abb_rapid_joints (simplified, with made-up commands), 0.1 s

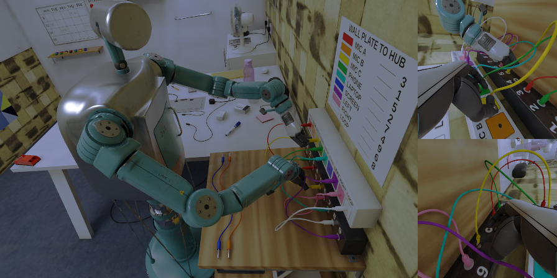R joints 53 18 -61 69 55 -39 -69, 614 -60 57, 64 -9 -76, -1 99 -12, 9, tips 18 30 107, 18 64 108, 6 44 72. L joints 61 17 -53 79 52 -58 -60, 625 39 183, 64 9 -77, 1 99 12, 8, tips 17 -30 107, 18 -64 108, 6 -43 73. Torso joints 355. Base. Camera 408 -686 778, -15 78 -60, 99 8 -15
T_ROB_R: MoveAbsJ [53.0,18.3,-61.1,68.5,54.6,-39.1,-68.6], v10, fine, tool0;
T_ROB_R: g_MoveTo 8.7;
T_ROB_R: Set_thumb [17.6,30.2,106.9];
T_ROB_R: Set_index [17.5,64.2,108.0];
T_ROB_R: Set_middle [6.1,43.6,72.2];
T_ROB_L: MoveAbsJ [60.8,16.5,-52.9,78.6,51.5,-58.0,-60.3], v10, fine, tool0;
T_ROB_L: g_MoveTo 8.3;
T_ROB_L: Set_thumb [17.3,-30.3,107.0];
T_ROB_L: Set_index [17.8,-64.0,108.1];
T_ROB_L: Set_middle [6.2,-43.3,73.0];
Set_torso [354.9];
Set_base [0.0,0.0,0.0];

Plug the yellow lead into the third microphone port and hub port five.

T_ROB_R: MoveAbsJ [51.4,24.8,-59.8,85.8,48.2,-46.8,-57.2], v800, fine, tool0;
T_ROB_R: g_MoveTo 7.6;
T_ROB_R: Set_thumb [17.7,30.7,106.4];
T_ROB_R: Set_index [17.2,63.5,108.0];
T_ROB_R: Set_middle [6.1,43.7,73.6];
T_ROB_L: MoveAbsJ [59.5,19.6,-52.6,87.7,49.8,-61.7,-55.2], v400, fine, tool0;
T_ROB_L: g_MoveTo 7.1;
T_ROB_L: Set_thumb [17.0,-30.4,106.8];
T_ROB_L: Set_index [18.0,-63.3,108.1];
T_ROB_L: Set_middle [6.1,-43.5,73.4];
